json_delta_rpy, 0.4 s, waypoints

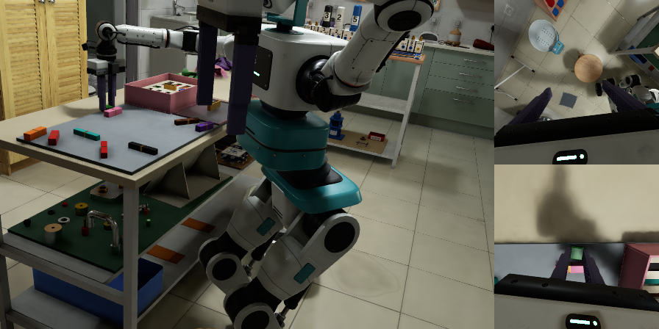R 447 -546 32, 0 0 -100, -82 -57 0, 30. L 405 472 324, 0 0 -100, 0 -100 0, 128. Base. Camera 629 1069 508, -39 -84 -38, -92 38 10

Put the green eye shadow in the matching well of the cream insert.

{"right": {"position": {"x": -0.2, "y": -0.5, "z": 17.0}, "rotation": {"roll": 0.0, "pitch": 0.0, "yaw": -0.8}, "grip": 0.21}, "base": {"forward": -0.3, "left": 0.1, "turn_left": 0.0}}
